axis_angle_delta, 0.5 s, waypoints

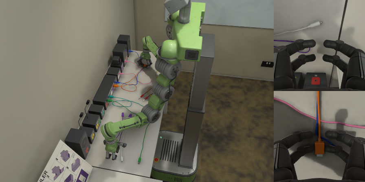R 372 -448 853, 8 24 -97, 96 -29 1, 22, tips 18 -19 131, 18 19 131, -18 20 130, -18 -19 130. L 350 526 925, 0 0 -100, 0 100 0, 14, tips 19 15 130, 18 -15 130, -18 -16 130, -18 15 130. Base. Camera -31 1261 2249, 20 -69 -70, -97 -24 -4

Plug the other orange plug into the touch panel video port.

right position: 0.0 0.1 -0.1; rotation: -0.06 0.98 -0.19 0.1; gripper: 0.9; thumb: 0.0 0.5 0.0; index: 0.0 -0.9 0.0; middle: 0.0 -0.2 0.1; ring: 0.0 0.1 0.1
left position: 0.0 0.0 0.0; gripper: 1.4; thumb: 0.0 0.0 0.0; index: 0.0 -0.1 0.0; middle: 0.0 0.0 0.0; ring: 0.0 0.1 0.0
base: 0.0 0.0 0.0
